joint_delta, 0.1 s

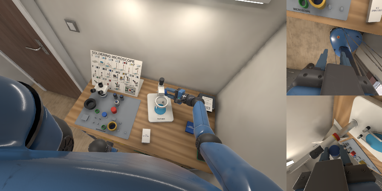R joints -3 26 43 79 -62 9, 625 8 160, 33 88 -33, -48 -15 -87, 35. L joints 9 -52 136 0 -80 -9, 137 223 148, 5 0 -100, 0 -100 0, 42. Torso joints 831. Base. Camera 95 21 942, 49 15 -86, 30 -95 0

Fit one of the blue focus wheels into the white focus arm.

R500501498501500498511 L500500500500500500500 B500500500
